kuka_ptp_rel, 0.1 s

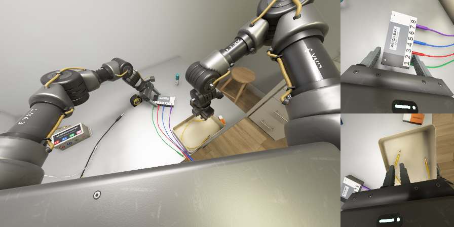R joints 105 15 -125 131 -71 -9 84, 401 -213 86, 11 -22 -97, -89 -46 0, 15. L joints 77 10 -98 56 -55 27 -146, 592 11 22, -16 -58 -80, -96 27 0, 86. Torso joints 727. Base. Head -8 58. Camera 118 -9 607, 52 -7 -85, -14 -99 0

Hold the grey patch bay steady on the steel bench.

R: PTP_REL {A1 -0.21, A2 -0.32, A3 0.60, A4 -0.38, A5 0.65, A6 -1.72, A7 -2.84}
L: PTP_REL {A1 -0.03, A2 0.03, A3 0.01, A4 0.05, A5 0.03, A6 -0.04, A7 0.00}
